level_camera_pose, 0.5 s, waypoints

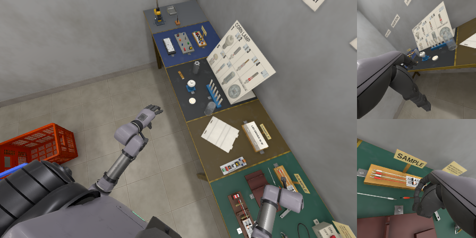R 576 847 -113, 0 100 1, 98 0 -17, 0, tips 16 42 108, 21 51 109, 5 44 65, -12 41 58, -27 39 53. L -133 725 283, 18 94 29, -49 34 -80, 96, tips 15 12 123, 26 -105 124, 5 -106 125, -16 -106 122, -40 -102 103. Base. Camera 885, 0 93 36, 100 0 0
R644712222500600501598500483000t500500500i500500500m500500500r500500500l500500500 L467681321518594529451534420096t500500500i500500500m500500500r500500500l500500500 B500500500

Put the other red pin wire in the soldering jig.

R621702215524596512595479479000t501503499i500497498
